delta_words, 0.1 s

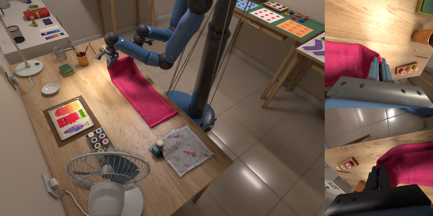R -165 791 1109, -36 92 16, 51 33 -79, 9. L -295 789 1017, -23 94 25, -56 -34 76, 10. Base. Camera 1656, 4 76 64, 100 -5 0

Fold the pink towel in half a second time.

R right 0 tipaway 0 close 2 L right 0 tipaway 0 close 3 B500500500
